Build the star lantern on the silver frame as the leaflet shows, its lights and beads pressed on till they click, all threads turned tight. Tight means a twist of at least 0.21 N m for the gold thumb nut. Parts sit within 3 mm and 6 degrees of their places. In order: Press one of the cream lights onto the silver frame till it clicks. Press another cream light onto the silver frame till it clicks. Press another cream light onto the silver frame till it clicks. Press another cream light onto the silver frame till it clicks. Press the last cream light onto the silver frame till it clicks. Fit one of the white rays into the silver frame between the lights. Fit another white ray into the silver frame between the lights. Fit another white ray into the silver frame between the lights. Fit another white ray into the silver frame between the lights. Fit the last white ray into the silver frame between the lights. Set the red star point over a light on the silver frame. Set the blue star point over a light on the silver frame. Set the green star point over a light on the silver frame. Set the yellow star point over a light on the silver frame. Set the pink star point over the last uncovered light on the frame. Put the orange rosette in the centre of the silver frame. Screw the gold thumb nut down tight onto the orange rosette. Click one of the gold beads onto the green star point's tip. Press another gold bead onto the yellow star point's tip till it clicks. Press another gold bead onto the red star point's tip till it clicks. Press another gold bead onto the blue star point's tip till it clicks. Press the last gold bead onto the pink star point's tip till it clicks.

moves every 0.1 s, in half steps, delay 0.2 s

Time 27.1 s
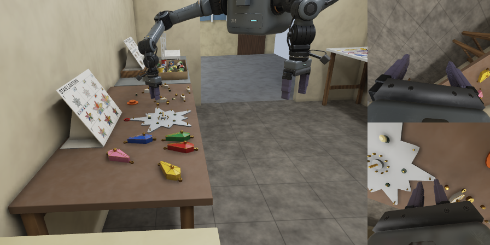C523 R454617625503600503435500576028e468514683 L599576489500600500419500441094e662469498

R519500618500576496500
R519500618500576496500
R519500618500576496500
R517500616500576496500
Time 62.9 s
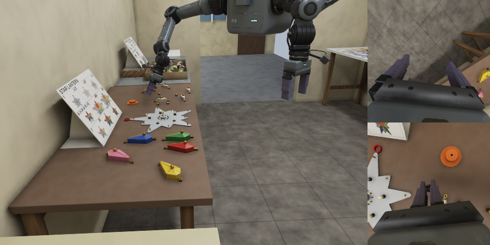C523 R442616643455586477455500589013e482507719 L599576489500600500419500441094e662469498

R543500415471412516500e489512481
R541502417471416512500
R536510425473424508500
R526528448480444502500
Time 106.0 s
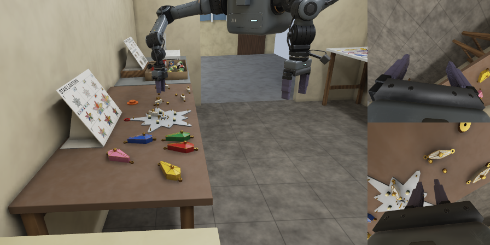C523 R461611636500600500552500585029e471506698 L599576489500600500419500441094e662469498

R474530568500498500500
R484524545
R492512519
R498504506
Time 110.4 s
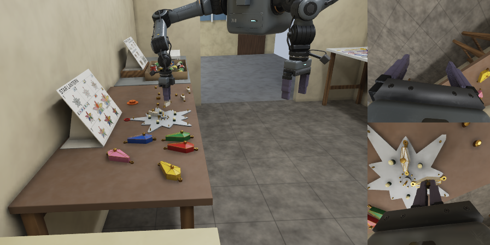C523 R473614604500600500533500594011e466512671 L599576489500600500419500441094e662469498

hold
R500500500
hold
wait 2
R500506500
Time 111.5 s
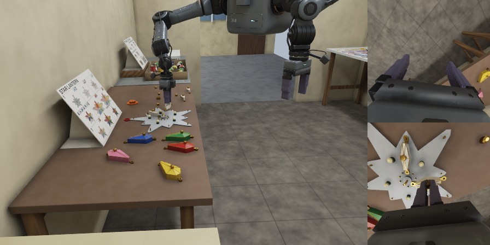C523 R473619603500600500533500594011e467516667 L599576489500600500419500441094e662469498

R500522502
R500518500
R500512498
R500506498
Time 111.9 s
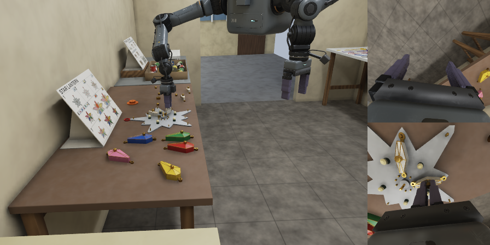C523 R473624603500600500533500595011e468518666 L599576489500600500419500441094e662469498

R500504500
hold
hold
R500504500500500500517
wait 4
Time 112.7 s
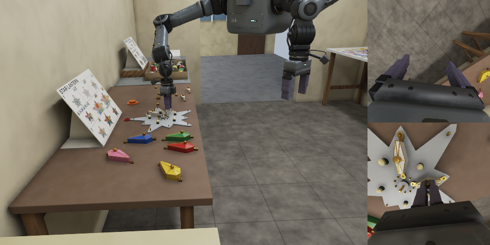C523 R473626603500600500533500595011e468519666 L599576490500600500419500441094e662469498

hold
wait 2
R500498500
hold
hold
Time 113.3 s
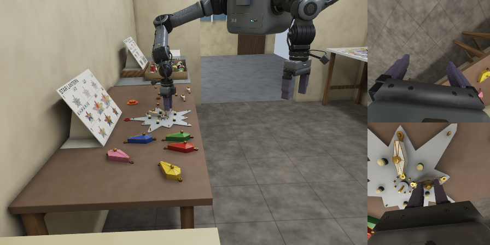C523 R473626603500600500533500595028e468519666 L599576489500600500419500441094e662469498

hold
R500488500
R500472502
R503454512500498500500
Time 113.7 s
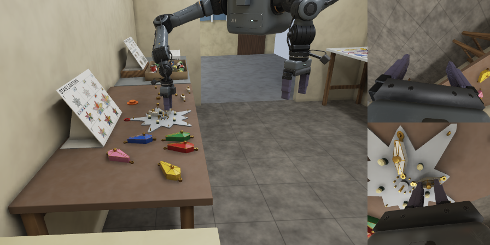C523 R473625603500600500533500595028e468518666 L599576489500600500419500441094e662469498

R508446531500496500500
R515460561500492500500
R525480590500488500500
R529492607500486500500e510476597
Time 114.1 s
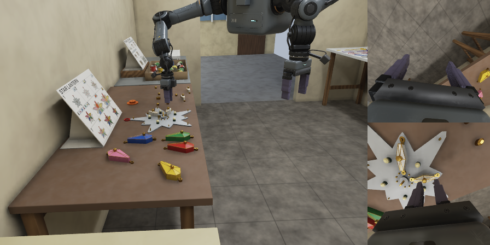C523 R474616608500600500530501595028e467514671 L599576489500600500419500441094e662469498

R531498613500484498500
R531500615500484498500
R533502617502484500500
R531502617500484500500
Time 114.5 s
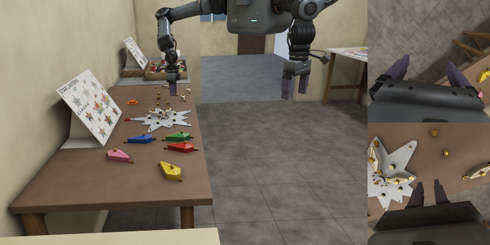C523 R482614635500600500518500598028e471508699 L599576489500600500419500441094e662469498

R531502615500486500500
R532502619500486500500
R531500615500484500500
R531500615500484500500
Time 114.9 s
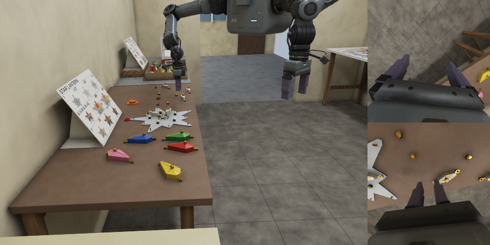C523 R489614661500600500506500600028e485503723 L599576489500600500419500441094e662469498

R531500615500484500500
R531500617500484500500e598450572
R531502615500484500500e597456560
R529508611500486500500
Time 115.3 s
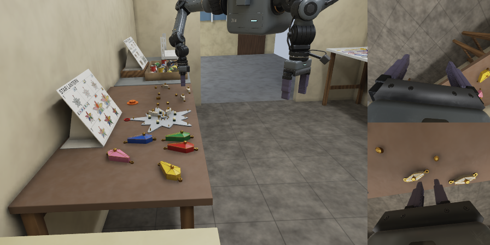C523 R495614684500600500495500600028e500495737 L599576489500600500419500441094e662469498

R528516601500486500500
R520520576500488500500
R510518547500494500500
R504512520
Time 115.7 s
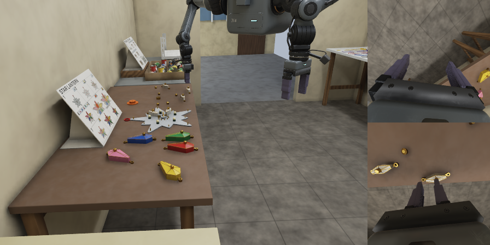C523 R501617707500600500485500599028e518486747 L599576490500600500419500441094e662469498

R504504506
hold
hold
hold
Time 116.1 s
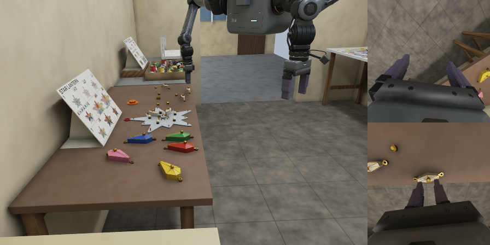C523 R503619711500600500483500599028e519485748 L599576489500600500419500441094e662469498

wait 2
R498508498
R500516498
R500528498
R500536500e457518482
R500532500e461516483
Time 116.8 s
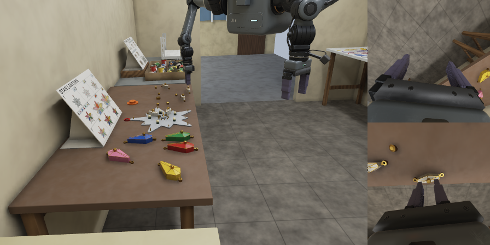C523 R502621711500600500483500599028e518486747 L599576489500600500419500441094e662469498

R500520498e471510486
R500508500e487506493
R500502500
hold
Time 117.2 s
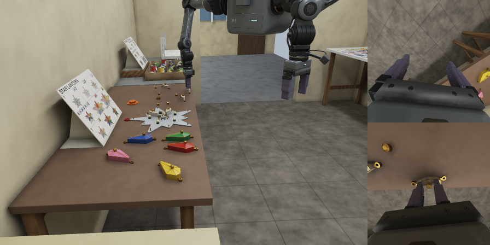C523 R502627711500600500483500599028e510489744 L599576489500600500419500441094e662469498

R500500500500498500471
R500500500
R500500500500500500500
hold
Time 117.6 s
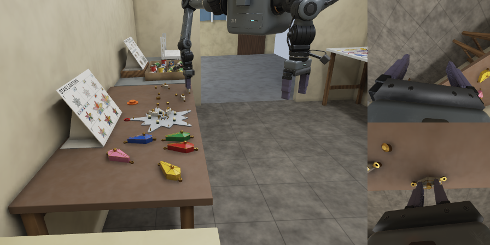C523 R502627711500600500482500598028e510489744 L599576489500600500419500441094e662469498

hold
hold
hold
hold
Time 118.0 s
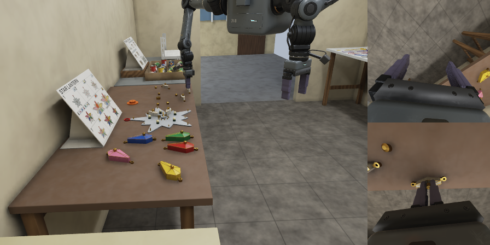C523 R502627711500600500483500598011e510489744 L599576489500600500419500441094e662469498

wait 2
R500486500
R500468496500502500500
R499444484500508500500
R495426461500516500500
R490434427500528500500
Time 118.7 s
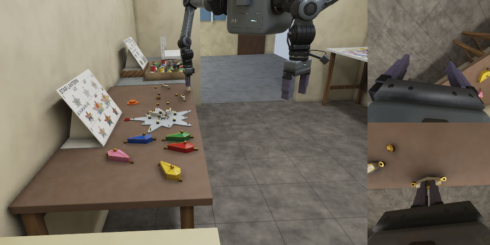C523 R502622710500600500484500599011e512487745 L599576490500600500419500441094e662469498

R486452399500540500500
R484474380500548498500
R482492378500550498500
R482500376500550500500
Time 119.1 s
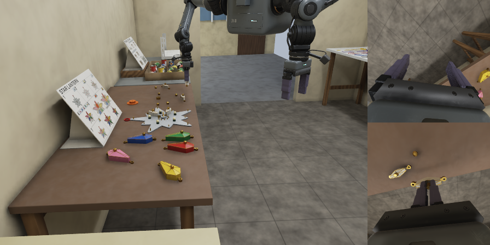C523 R500609692500600500509500600011e514485745 L599576489500600500419500441094e662469498

R484500374500550500500
R484500376500550500500e400560398
R482500376500550500500
R482500376500550500500
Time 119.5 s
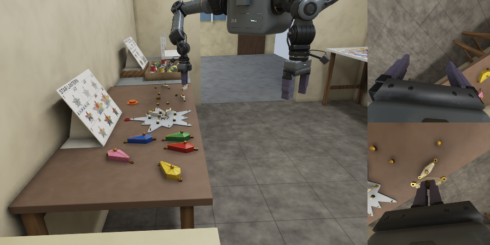C523 R496609661500600500550500587011e487503726 L599576490500600500419500441094e662469498

R486500378500550498500
R486500378500552500500
R484500376500552500500
R484500376500550500500e466510373
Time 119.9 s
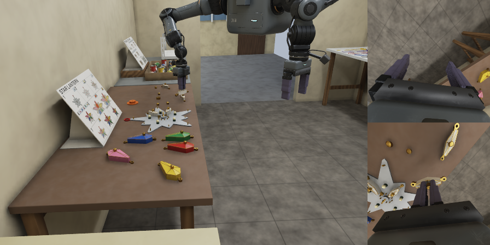C523 R492609637500600500576500566011e475510706 L599576490500600500419500441094e662469498

R484500376500550500500e474496372
R484498378500550500500e486494376
R486502380500548500500e496492381
R485514392500544500500e506502396
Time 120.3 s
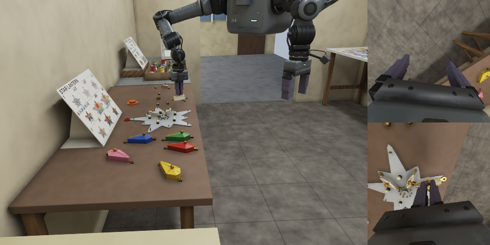C523 R488609606500600500596500527011e466513670 L599576489500600500419500441094e662469498

R487526411498536500500e515516419
R494530445498522500500
R498524476500510502500
R498514494500504502500
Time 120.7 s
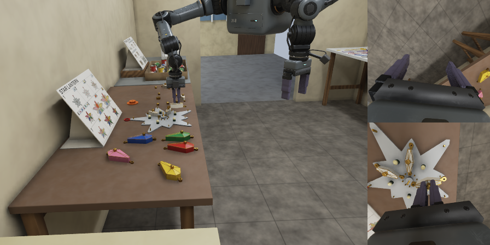C523 R486613587500600500600500502011e468514653 L599576489500600500419500441094e662469498

hold
hold
hold
hold
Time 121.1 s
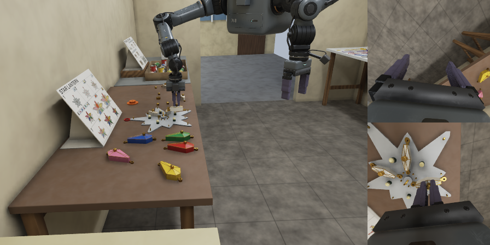C523 R486615586500600500600500499011e469516650 L599576489500600500419500441094e662469498

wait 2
R498504498
R498510498
R500522498
R502532500
R502532500
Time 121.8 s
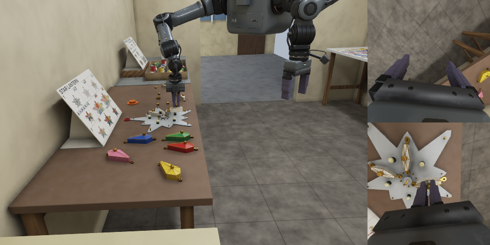C523 R485617585500600500600500499011e470517650 L599576489500600500419500441094e662469498

R500526500
R498520500
R500516500
R500512500
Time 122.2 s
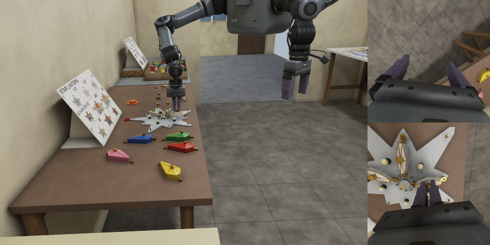C523 R486624585500600500600500499011e471520649 L599576489500600500419500441094e662469498

R500508500
hold
hold
R500502500500500500517
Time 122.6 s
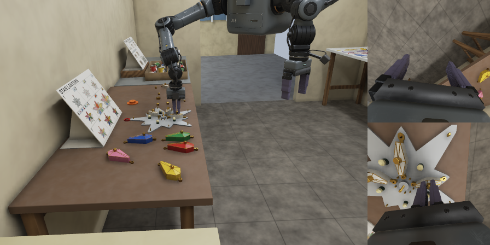C523 R486626585500600500600500499011e472522648 L599576489500600500419500441094e662469498

hold
hold
hold
hold
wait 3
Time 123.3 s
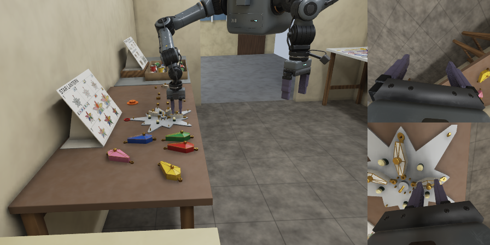C523 R486626585500600500600500499028e472522648 L599576489500600500419500441094e662469498

R500484500
R500468502
R495454516500502500500
R493448536500506498500
R488460569500512500500e480472571
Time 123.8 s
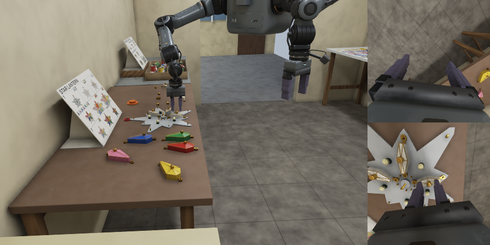C523 R485620587500600500600501498028e470519651 L599576489500600500419500441094e662469498

R484480599500516500500e484478597
R481494615500518498500e493486614
R480500621500518498500e502488619
R480502623500518500500e510480619
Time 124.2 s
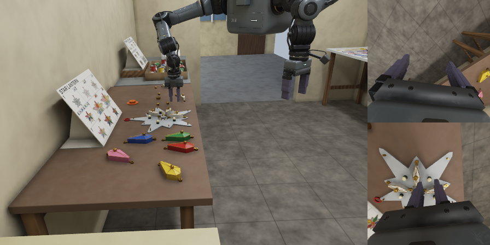C523 R482614603500600500599500489028e467515665 L599576489500600500419500441094e662469498

R480502621500518500500
R480500621500518500500
R480500623500518500500
R480500623500520500500
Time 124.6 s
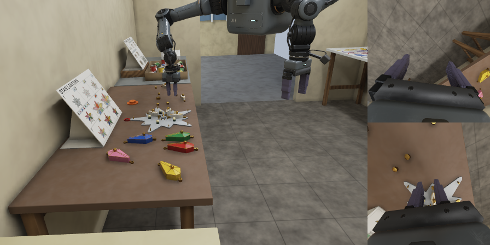C523 R478614630500600500597500475028e469511692 L599576489500600500419500441094e662469498

R480500621500520500500
R480502621500518500500
R478500621500518500500
R478500623502520500500
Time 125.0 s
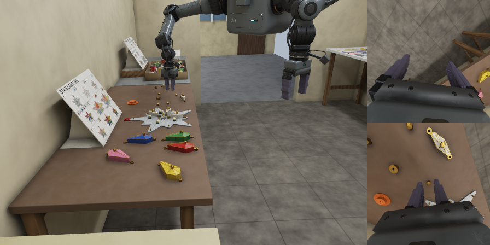C523 R473614661500600499591500459028e484503722 L599576489500600500419500441094e662469498

R478500623502520500500
R480500621500518500500
R480500621500518500500
R480500621500518500500e551476538
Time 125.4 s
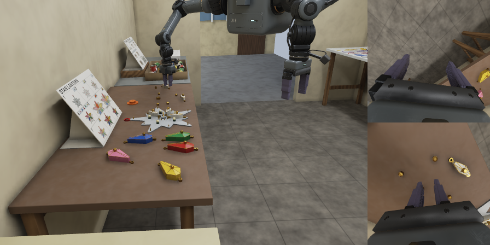C523 R468614688500600500584500446028e497495736 L599576489500600500419500441094e662469498

R480500621500518500500e546482532
R480500621500520500500e538486523
R478502621500520500500
R479508617500518500500
